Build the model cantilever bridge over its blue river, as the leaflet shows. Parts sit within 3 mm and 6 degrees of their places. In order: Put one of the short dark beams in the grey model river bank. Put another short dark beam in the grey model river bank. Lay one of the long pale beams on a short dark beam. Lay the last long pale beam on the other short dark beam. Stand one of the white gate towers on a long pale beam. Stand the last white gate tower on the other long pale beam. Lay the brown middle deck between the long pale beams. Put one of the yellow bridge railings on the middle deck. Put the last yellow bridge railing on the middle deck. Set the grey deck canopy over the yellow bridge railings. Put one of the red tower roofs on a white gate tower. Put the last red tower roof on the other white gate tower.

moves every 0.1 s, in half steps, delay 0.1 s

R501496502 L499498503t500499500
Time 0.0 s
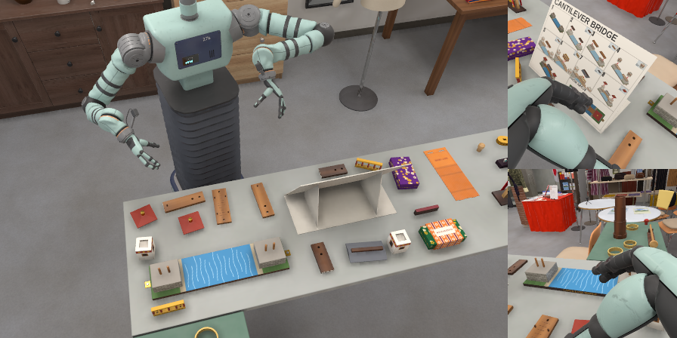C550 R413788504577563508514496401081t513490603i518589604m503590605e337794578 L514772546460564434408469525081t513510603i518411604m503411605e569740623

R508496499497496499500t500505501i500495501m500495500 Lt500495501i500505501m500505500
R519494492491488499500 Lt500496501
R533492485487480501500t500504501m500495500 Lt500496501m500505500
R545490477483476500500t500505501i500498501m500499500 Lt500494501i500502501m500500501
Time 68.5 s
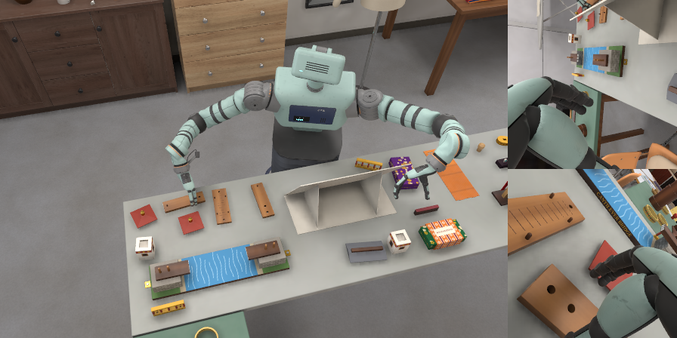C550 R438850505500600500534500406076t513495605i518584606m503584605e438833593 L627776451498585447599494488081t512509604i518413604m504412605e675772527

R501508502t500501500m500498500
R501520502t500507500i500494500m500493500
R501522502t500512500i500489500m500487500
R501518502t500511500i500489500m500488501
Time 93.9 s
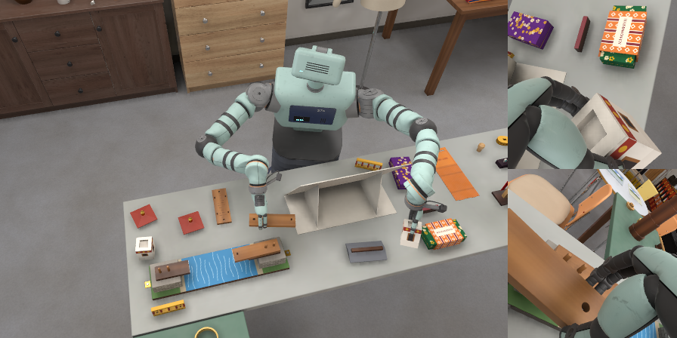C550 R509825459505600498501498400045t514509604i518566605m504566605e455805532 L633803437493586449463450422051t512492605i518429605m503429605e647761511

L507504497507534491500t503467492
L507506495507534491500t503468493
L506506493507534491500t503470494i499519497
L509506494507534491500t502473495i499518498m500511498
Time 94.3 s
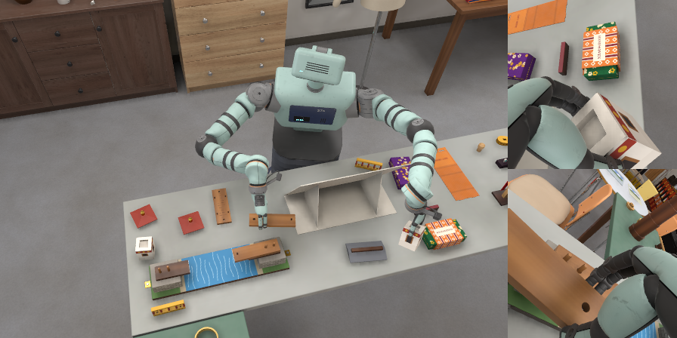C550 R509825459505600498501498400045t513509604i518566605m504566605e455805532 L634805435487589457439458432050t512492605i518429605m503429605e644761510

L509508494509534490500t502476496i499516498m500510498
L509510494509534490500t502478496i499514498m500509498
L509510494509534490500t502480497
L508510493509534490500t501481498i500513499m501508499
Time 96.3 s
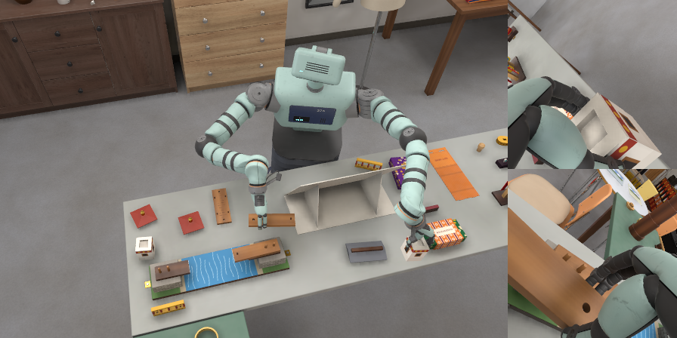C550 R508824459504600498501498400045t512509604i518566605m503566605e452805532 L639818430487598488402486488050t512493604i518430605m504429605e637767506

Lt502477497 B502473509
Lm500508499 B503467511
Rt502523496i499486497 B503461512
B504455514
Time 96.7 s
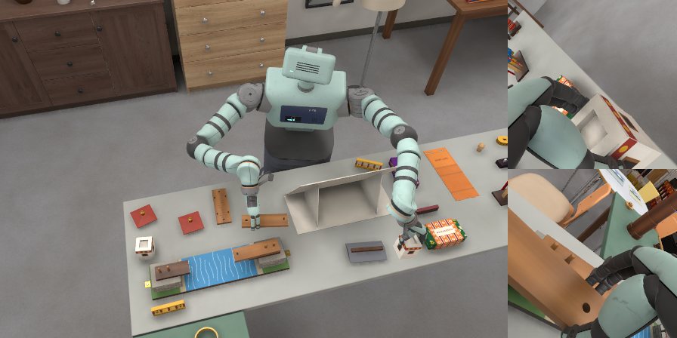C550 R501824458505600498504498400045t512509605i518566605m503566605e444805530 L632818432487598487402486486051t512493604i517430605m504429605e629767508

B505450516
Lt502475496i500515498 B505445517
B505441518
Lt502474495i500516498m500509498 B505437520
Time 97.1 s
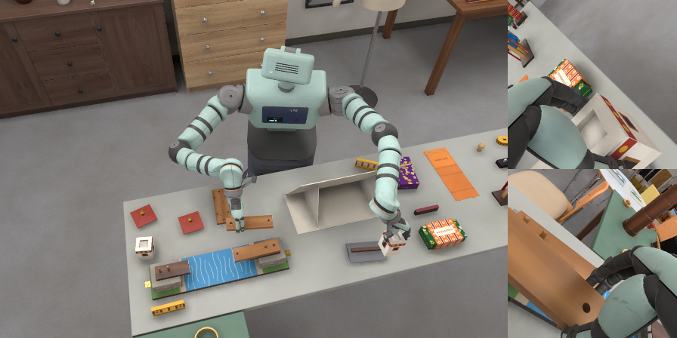C550 R486825455505600498508498400045t512509604i518566605m503566605e426805524 L619818435488598487403486481051t512493605i517430605m504429605e612767512

Lt502473495 B506434521
B507432521
Lt502474496 B507431522
B506430522
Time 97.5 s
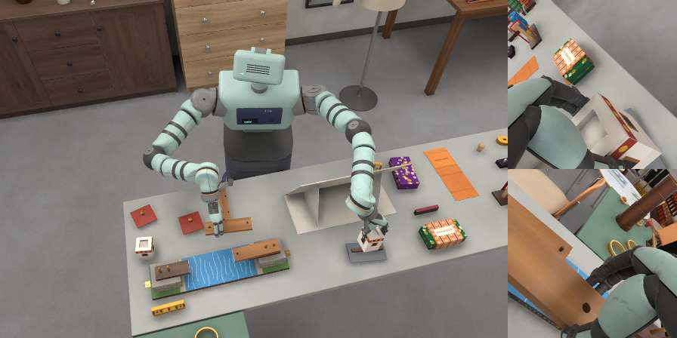C550 R467824451505600499515498401045t512509604i518566605m503566605e403805516 L600818439489598486404486475050t512492604i518430605m504429605e589767515

Lt501476496i499515498 B506429522
B507429522
Lt501477497i500514499m500508499 B507430522
B506432522
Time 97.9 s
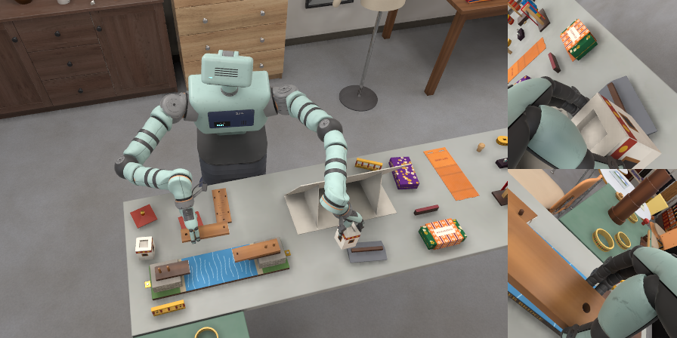C550 R447824444505600499522498402045t512509604i518566605m503566605e379805505 L580818442490598485406486468050t512493605i517430605m504429605e564767517

B506435521
B506438520
Lt502475496i499516498m500509499 B505441518
Lt502473495i499517497m500510498 B505445517
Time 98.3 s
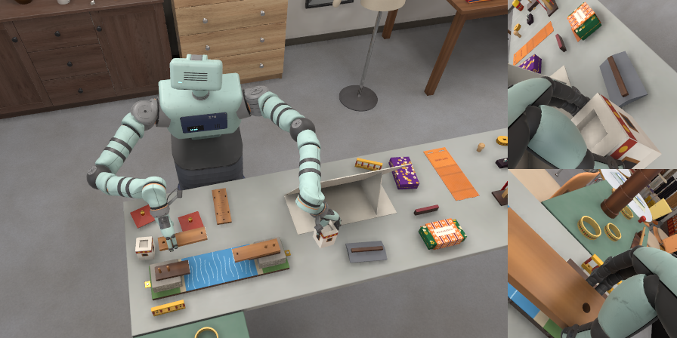C550 R428825437505600499528498404045t512509604i518566605m503566605e357805493 L562818444491598485409486462051t512493605i518430606m504429605e541767517

Lt502471494i499518497m500511498 B505451516
B504456514
Lt502472495 B503461512
Lt502473495i500517498m500510498 B502467510
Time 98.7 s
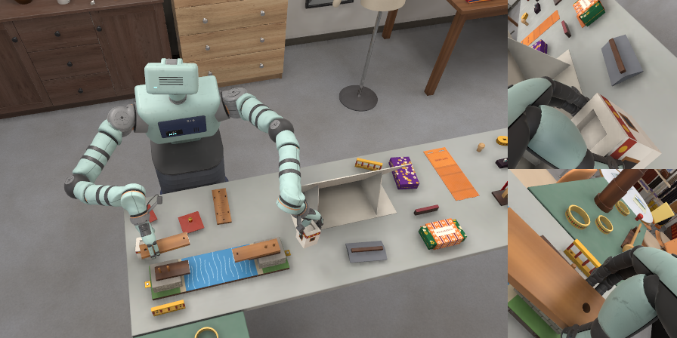C550 R414825430505600500533498405045t512509604i518566605m503566605e340805483 L547818444492598485410486458050t512492605i518430605m503429605e523767516

B502473508
Lt502475496i500515498m500509498 B502480507
Lt502476496 B501487505
Lt502477497i499514499 B500494502
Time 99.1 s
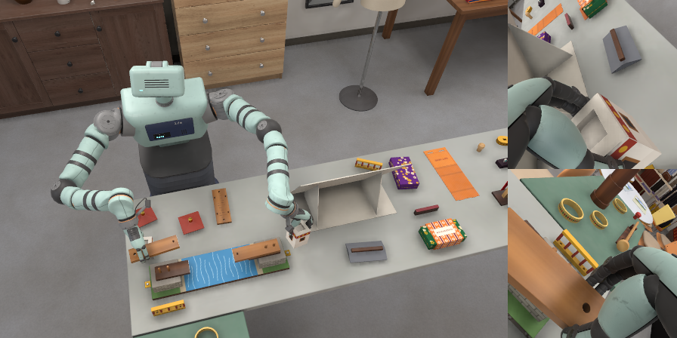C550 R406825427505600500535498406045t512509604i518566605m503566605e331805477 L539817444493598484412486455050t512492605i518430605m503429605e512767516

Lm500508499
hold
Lt501476496i500515498m500509499
Lt502473495i500517497m500510498
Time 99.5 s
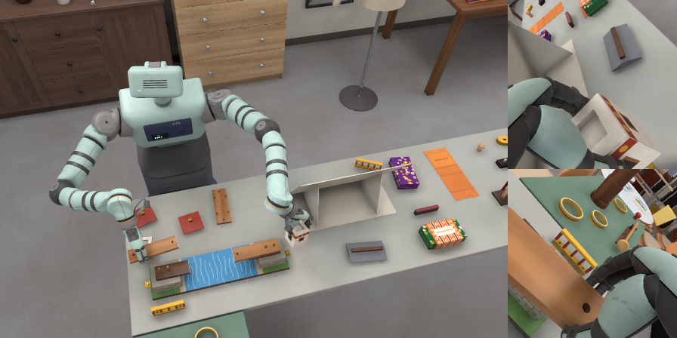C550 R406824427505600500535498407045t512509604i518566605m503566605e330805477 L539818444492598484412486455051t512492605i518429606m503429605e512767516

Lt502471494i500518497m501511498
hold
Lt502472495
Lt502473495i499517498m500510498
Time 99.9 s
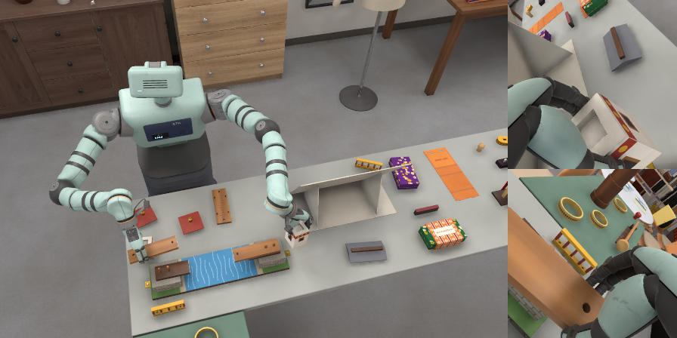C550 R406825426505600500535498407045t512509604i518566605m503566605e330805477 L539818444492598484412486455050t512492605i518430605m504429605e512767515

Lt501474495i499516498
Lt501475496i499515498m500509498
R506486498 Lt501476496
R517472489499504498500 Lt502477496
R535470479499508498500
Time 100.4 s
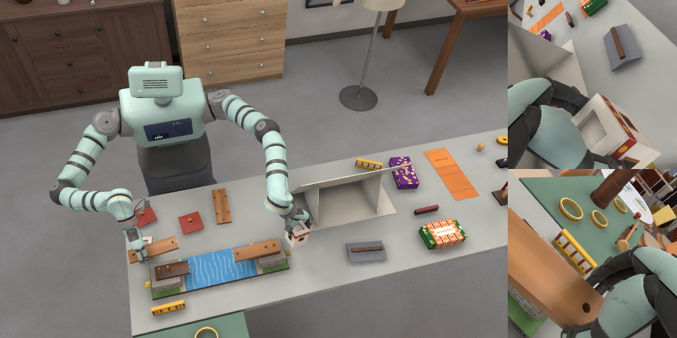C550 R407823426505600500535498406045t512509604i518566605m503566605e333803476 L539818444492598484412486455050t512492605i518430605m504429605e512767516

R553474472501510497500 Li499514499m500509499
R566488471501510497500
R570504476501512497500
R557520486502510499500
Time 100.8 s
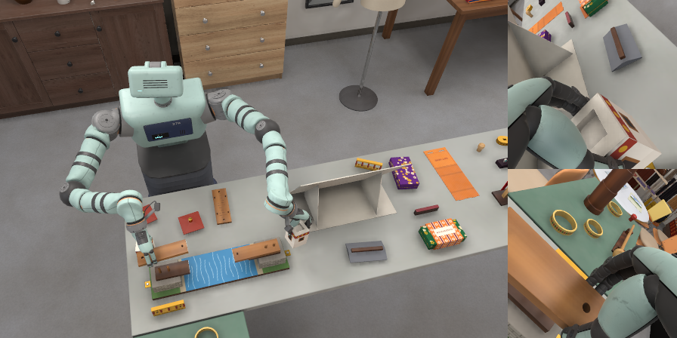C550 R420820419507600501528499404045t512509604i518566605m503566605e348801472 L539818444492598484412486455051t512492604i518429605m504429605e512767515

R536532494t503522497i499487498m501492498
R517532500500502500500
R503522503
R499510503t501524496i500486498
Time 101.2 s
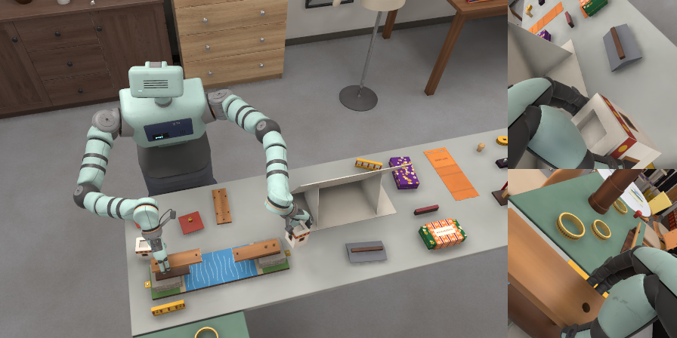C550 R427827417506600502524500403045t514509605i517566605m503566605e353804472 L539818444492598484412486455051t512492604i518429606m504429605e512767516

R499502503499500498500
hold
hold
hold
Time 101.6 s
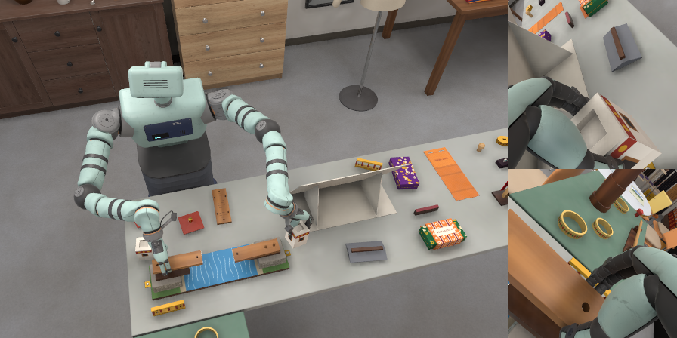C550 R427828417507600502524500403045t513509605i518566605m504566605e353804472 L539818444492598484412486455051t512492604i518429606m504429605e512767516

Rt500522496
hold
R497500503500498500500
R497504503t501521497i500487498
R499506503500498500500m500493498
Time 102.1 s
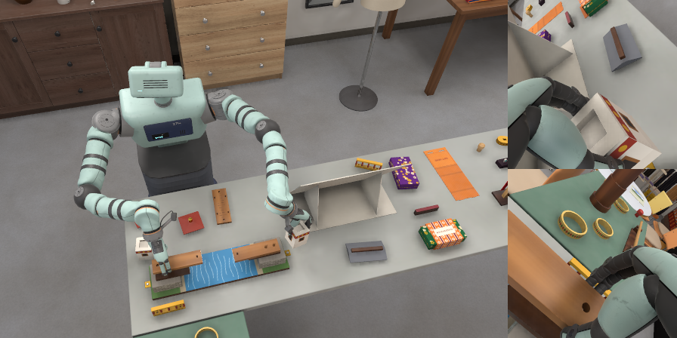C550 R427828417507600502525500403045t512509604i518566606m504566605e353805472 L539818444492598484412486455051t512492604i518429606m504429605e512767516

R499506503500498500500
R499506503500498500500
R497506503
R497508503
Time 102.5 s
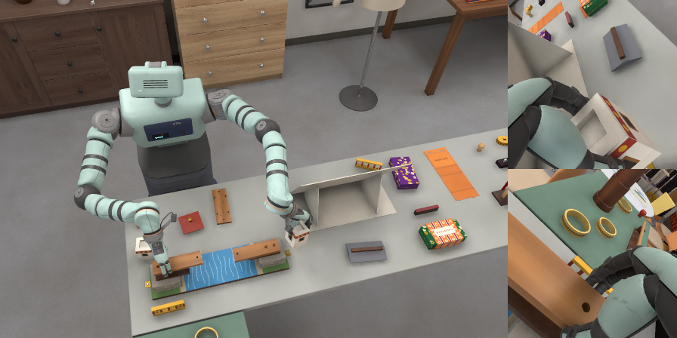C550 R427830417507600502526500404045t512509604i518566606m504566605e353806472 L539818444492598484412486455051t512492604i518429606m504429605e512767516

R499508503t502522497m500492499
R499508503
R499506503
R499506503
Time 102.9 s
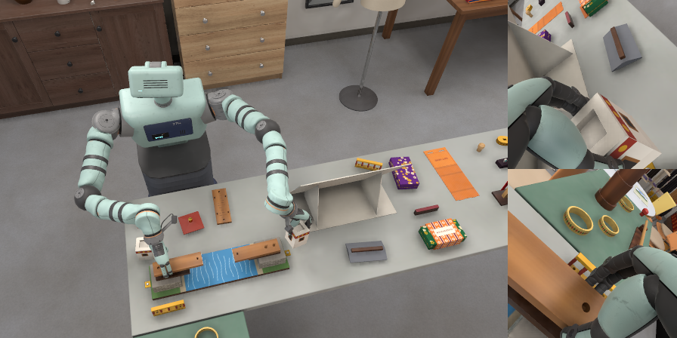C550 R427833417506600502526500404045t513509605i518566606m504566605e353807472 L539818444492598484412486455051t512492604i518429606m504429605e512767516

R496508502
R497508503
R499506503
R499506503
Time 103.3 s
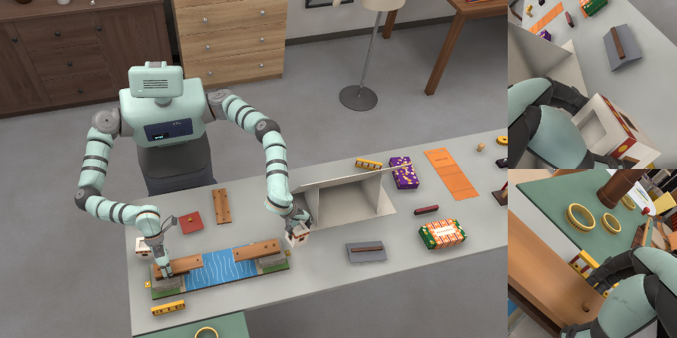C550 R427836418506600502526500404045t513509605i518566606m503566605e352809473 L539818444492598484412486455051t512492604i518429606m504429605e512767516

R499508503
R499508503
R497504503
R497500503
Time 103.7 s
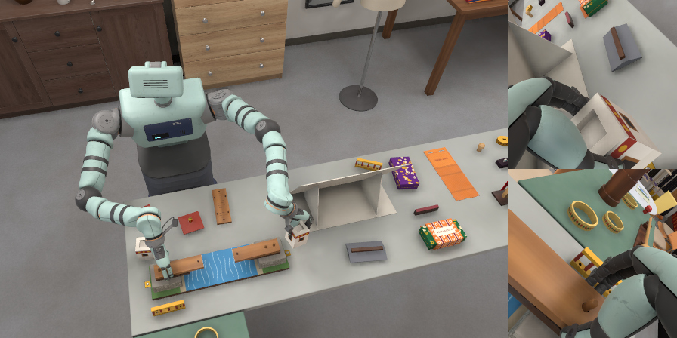C550 R427838417507600502526500404045t513509605i518566606m503566605e352810473 L539818444492598484412486455051t512492604i518429606m504429605e512767516

hold
hold
Rt500512499i499493499m500496499 L490474502502502499500
Rt500501500i500499500m500499500 L478452498504506498500
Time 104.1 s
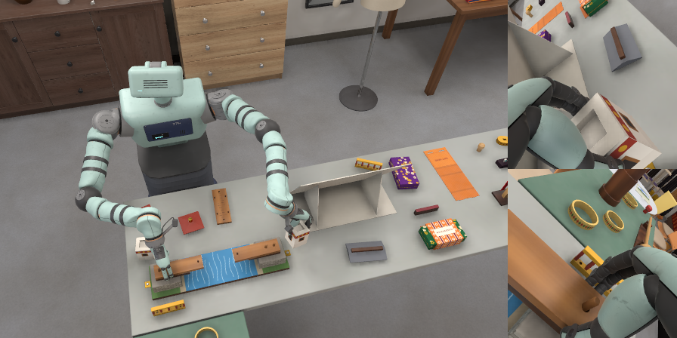C550 R427838418506600502526500404045t513509605i518566606m503566605e352810473 L539817444492598485412486455051t512492604i518429606m504429605e512767516

Rt500499500i500501500m500501500 L451446492507514497500
Rt500499500i500502500m500502500 L427452484510520494500
Rt500499500i500502500m500502500 L414470485513524490500
Rt500498500i500503500m500503500 L414494490515524490500
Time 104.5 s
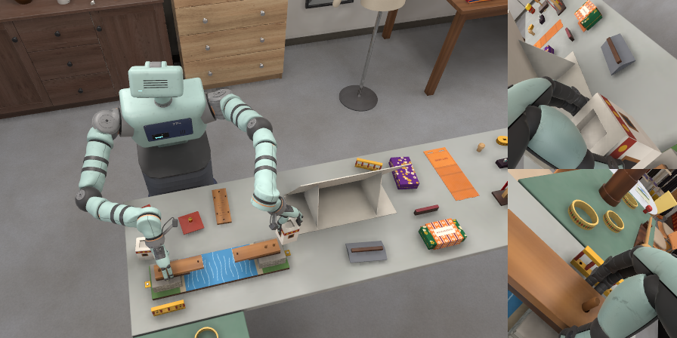C550 R427838418507600502526500404049t513506605i518568606m503568606e352810473 L525807440495600493406493467051t512492604i518429606m504429605e502761512

Rt500493500i500509500m500508500 L438524495512518493500
R501494502t500489500i500513500m500513500 L462546498507510495500
R501480502t500485499i500516499m500517500 L484542502
R497462503498498501500t500490499 L495524504500502500500
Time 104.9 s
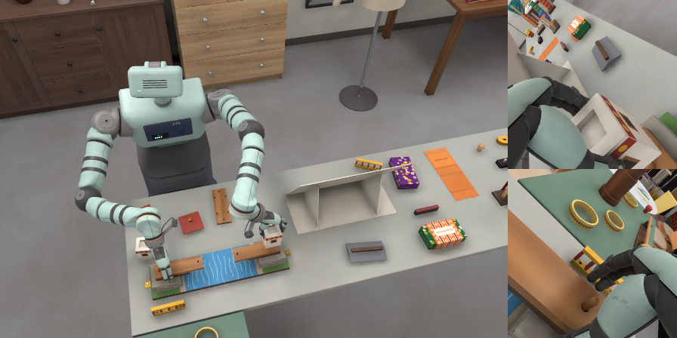C550 R427838417507600502526500404067t513498605i518579606m503578606e352810473 L515814439500600500403500476051t512492604i518429606m504429605e498762509

R491450506494486500500 L500508504
R486448508490474502500
R483458507486470503500
R484470509486468502500
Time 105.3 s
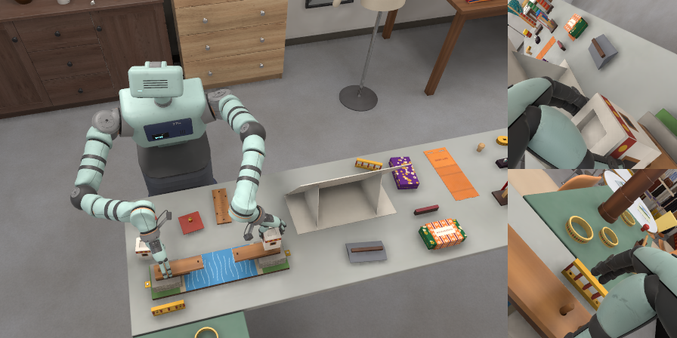C550 R424827418505600496542494409081t513491604i518587605m503587606e348806473 L515817439499600500403499476051t512492604i518429606m504429605e499764509

R487478512484468502500
R488480513482470503500 L500496504
R489484515482470503500t500501500
R492486518481470501500
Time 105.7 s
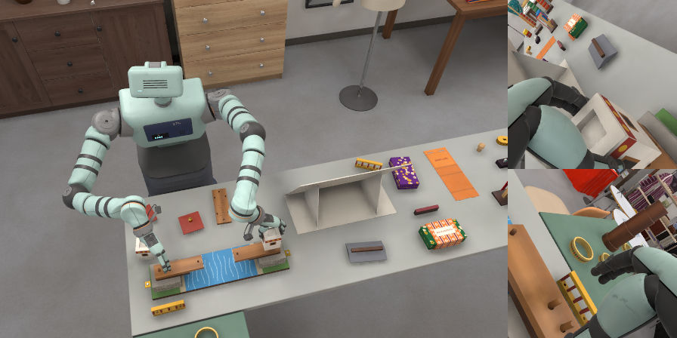C550 R422824420505599485560485421081t513491604i518587605m503587606e342807474 L515817439499600500403499476051t512492604i518429606m504429605e499764509

R492488518481470501500
R495490519480470504500
R495494519480472504500
R493494520480472504500
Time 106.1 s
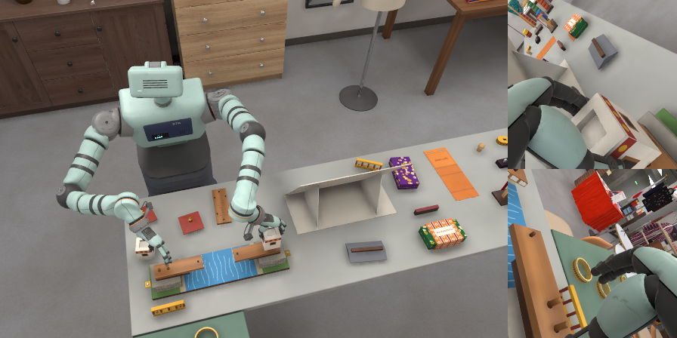C550 R421822423509595470578475443081t513492604i518587605m503587606e334810476 L515817439499600500403499476051t512492604i518429606m504429605e499764509

R490496519480470504500
R490502517480470504500
R489504515482470503500
R488506513482470503500
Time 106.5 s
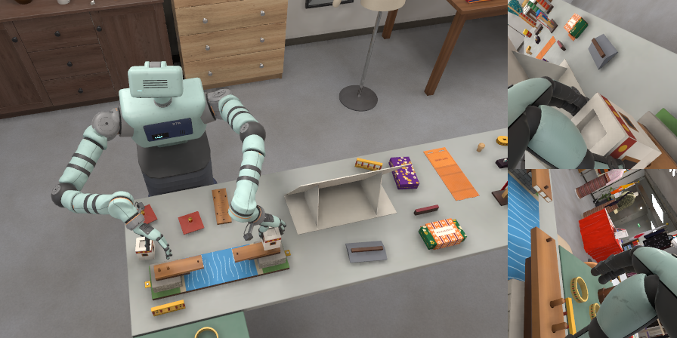C550 R419822426514590458589470466081t513492604i518587605m503587606e327812480 L515817439499600500403499476051t512492604i518429606m504429605e499764509

R487510512484472504500
R487514510486476503500
R489518509490482502500
R492520507494488502500
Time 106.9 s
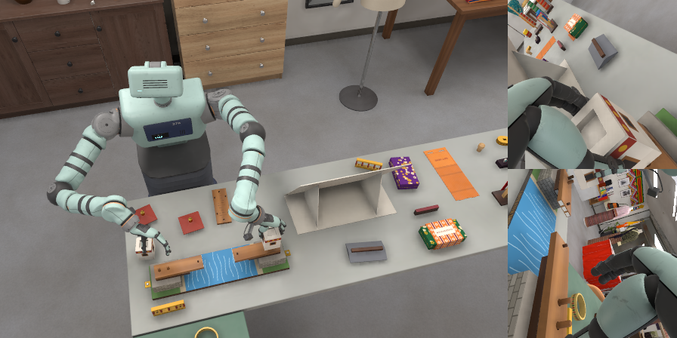C550 R416825428520586452594470485081t513492604i518587605m503587606e323814482 L515817439499600500403499476051t512492604i518429606m504429605e499764509

R497512503498494501500
hold
hold
hold
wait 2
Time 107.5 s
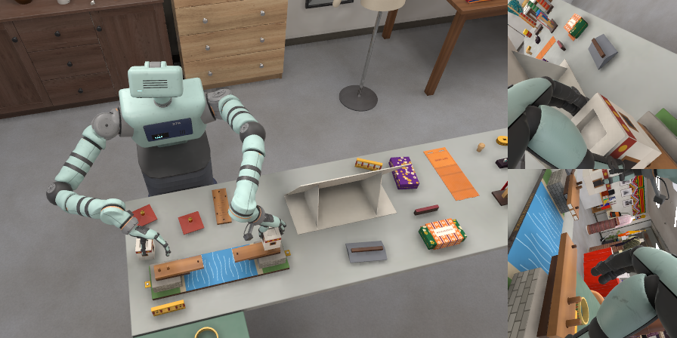C550 R416828428521585452595470489081t513492604i518587605m503587606e322815483 L515817439499600500403499476051t512492604i518429606m504429605e499764509

R503496503 L502496506
hold
R502496504 L500496506
hold
hold
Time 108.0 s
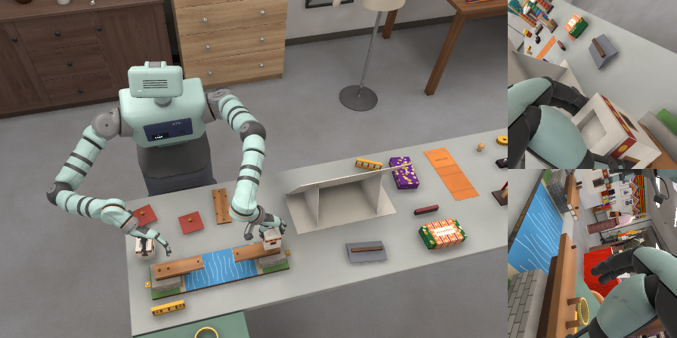C550 R416828428521585452595470489081t513492604i518587605m503587606e322815483 L515817440499600500403499476051t512492604i518429606m504429605e499764509

L500498504
L499502503
L499504503499500498500
L499504503
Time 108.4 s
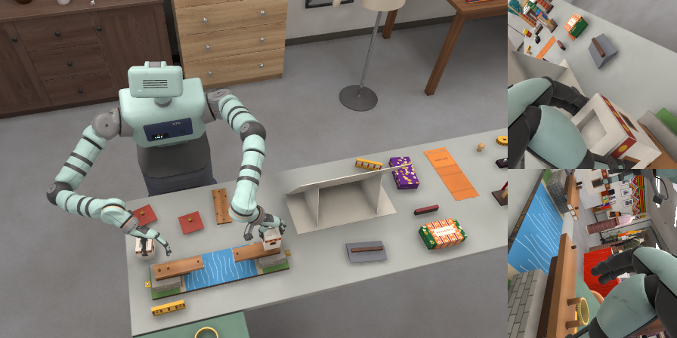C550 R416828428521585452595470489081t513492604i518587605m503587606e322815483 L515817440499600500403499476051t512492604i518429606m504429605e499764509

L499504503t501477497i501515498m499509498
L500506504
L500506504
L500506504
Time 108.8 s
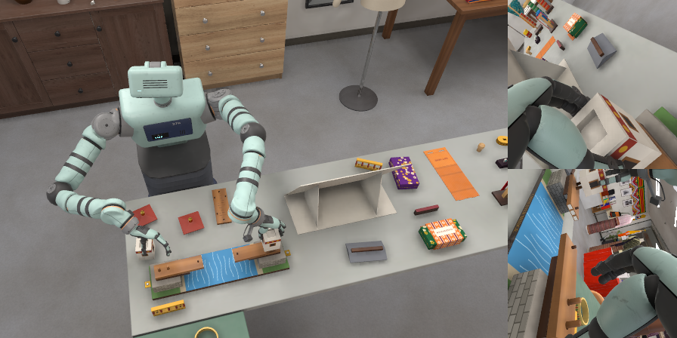C550 R416828428521585452595470489081t513492604i518587605m503587606e322815483 L515819440500600500403500476051t512493605i519430605m503429605e500765509

L500508504t501475496
L500508504t502471494i499517497m500510498
L500508504t502467493i499519497m500511498
L500508504
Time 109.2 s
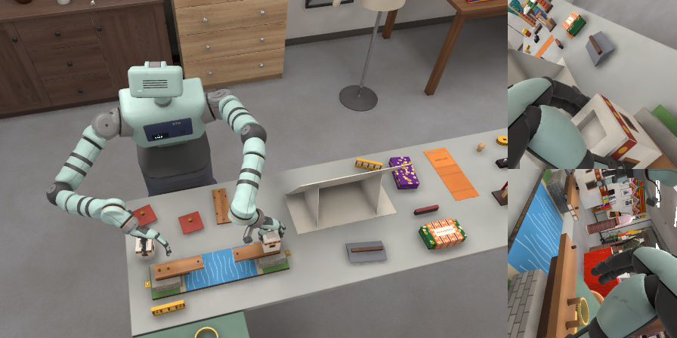C550 R416828428521585452595470489081t513492604i518587605m503587606e322815483 L515822440500600500403500476050t512492604i519430605m503429605e500766509

L500506504t502469494
L500506504t503471495i499517498
Lt502473495i499515498m500510498
Lt502475496i499514498m500509498
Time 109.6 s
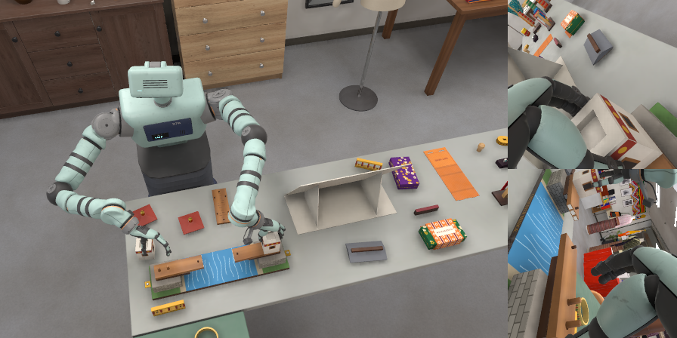C550 R416828428521585452595470489081t513492604i518587605m503587606e322815483 L515824440500600500403500476050t512493605i518430605m503429605e500767509

Lt502477497
Li499513499m500508499
R498494505498498501500 L500498504t501483498i500510499m500506499
R491484515498496505500 Lt500494500i500503500m500502500
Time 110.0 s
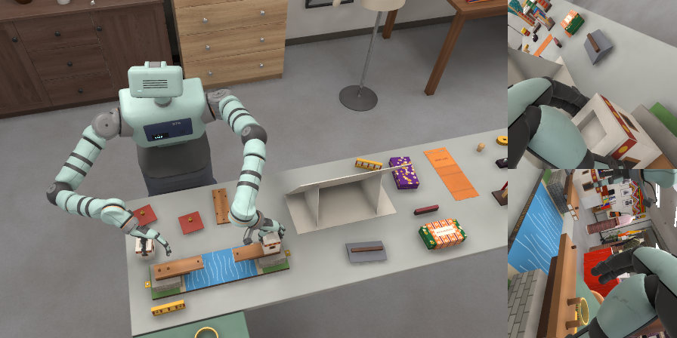C550 R416828428521585452595470489081t513492604i518587605m503587606e322815483 L515824440500600500403500476051t512493605i518430605m503429605e500767509

R480476525496494512500 Lt500501500i500499500m500499500
R466480540495488519500 Lt500501500i500499500m500499500
R456490550493484525500 Lt500502500i500498500m500498500
R453502554492484527500 Lt500502500i500498500m500498500
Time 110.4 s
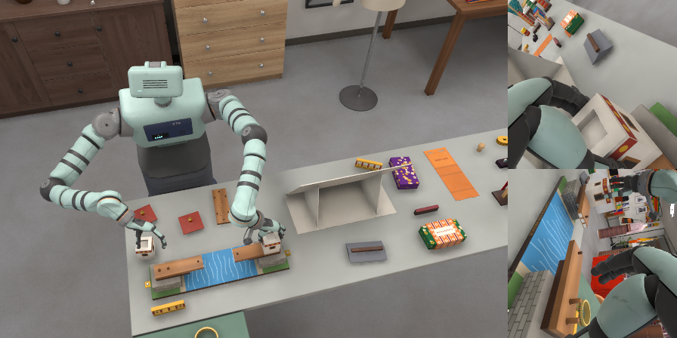C550 R410824435516585450598480497081t513492604i518587605m503587606e318810484 L515824440500600500403500476054t512495605i518428605m503428605e500767509

R454516551492484527500 Lt500506500i500495500m500495500
R463532541494486522500 Lt500510500i500490500m500490500
R473544530495492515500 L501494502t500510500i500490500m500489500
R486538519499496507500 L501480502m500493500
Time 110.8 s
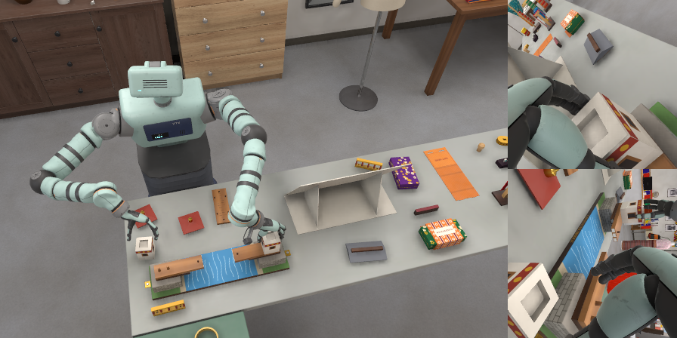C550 R401830444506584446600498508081t513492604i518587605m503587606e309805489 L515824440500600500403500476069t512502605i518420605m503421605e500767509

R497524508 L501464502
R501510502501500502500 L504452500496506502500
R501500502 L509450494494514502500
L516464485491522504500t500499500
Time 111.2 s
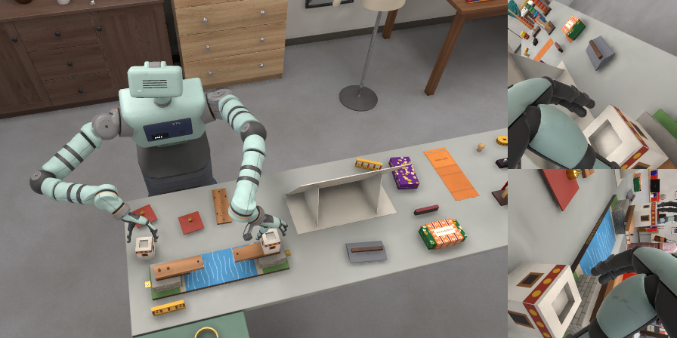C550 R400835445505584446600500509081t513492604i518587605m503587606e308807491 L515816439499600498402499480078t512507604i518416605m503416605e500764510

L521480476487530505500
L522490474485534506500
L523492476485534506500
L523492476486532508500
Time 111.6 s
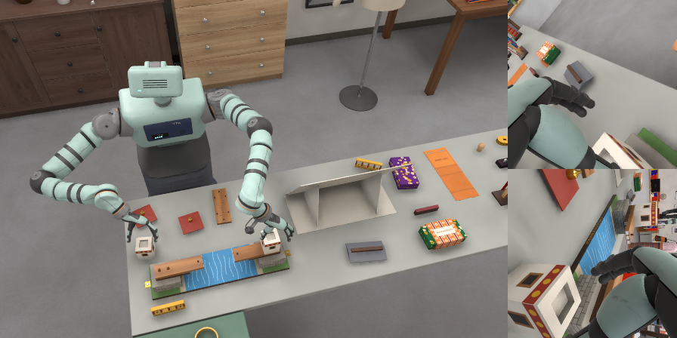C550 R400835445505584446600500509081t513492604i518587605m503587606e308807491 L520812432493599489400494506077t512506604i518416605m503416605e507763514

L522492474486532508500
L522492474485534506500
L523494476485534506500
L519494477485530506500
